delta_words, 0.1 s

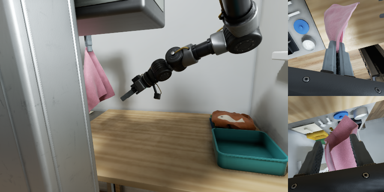R -93 181 755, -78 57 24, -29 0 -96, 48. L -258 -44 813, 0 100 0, 69 0 -73, 3. Base. Camera 388, -1 24 97, 100 5 0

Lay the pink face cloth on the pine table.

R left 2 up 2 away 3 tipleft 1 close 3 L right 0 tipaway 0 close 3 B500500500
